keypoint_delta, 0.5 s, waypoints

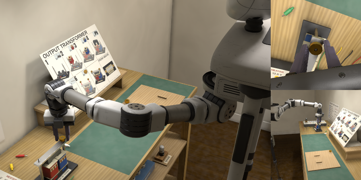R -287 869 1058, -1 100 0, 100 1 5, 31. Base. Camera 1016, 0 52 85, 100 0 0

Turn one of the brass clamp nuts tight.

R500500499518500494482500508 B500499500
